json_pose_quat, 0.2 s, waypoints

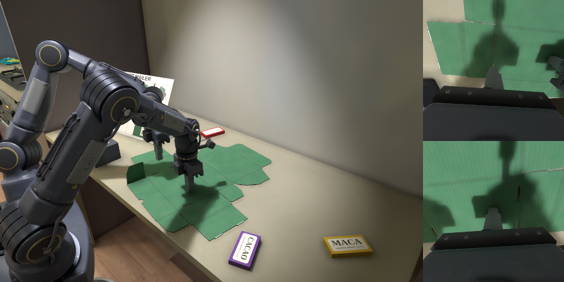R 503 -122 15, 1 0 -100, 1 -100 0, 0. L 476 46 71, 0 0 -100, 2 -100 0, 0. Base. Camera 129 -807 599, 50 73 -46, 82 -57 -2
{"right": {"position": [0.503, -0.122, 0.015], "rotation": [0.001, -1.000, -0.005, -0.004], "gripper": 0.000}, "left": {"position": [0.476, 0.046, 0.071], "rotation": [0.000, -1.000, -0.012, 0.001], "gripper": 0.000}, "base": [0.000, 0.000, 0.000]}

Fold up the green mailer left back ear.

{"right": {"position": [0.501, -0.123, 0.005], "rotation": [-0.001, -1.000, -0.005, 0.000]}, "left": {"position": [0.516, 0.076, 0.068], "rotation": [0.001, -1.000, -0.012, 0.000]}}
